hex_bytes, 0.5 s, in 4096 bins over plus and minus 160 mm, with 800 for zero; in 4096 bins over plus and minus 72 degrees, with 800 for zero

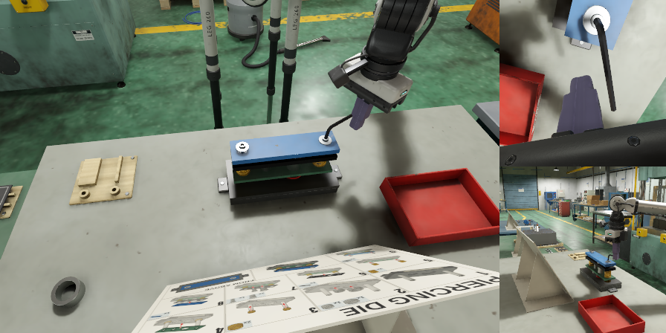R 215 401 430, 0 100 1, -61 -1 79, 0. Base. Camera 568, 0 78 62, 100 1 0

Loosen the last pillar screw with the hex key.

7B5918831800800800FFF800800800
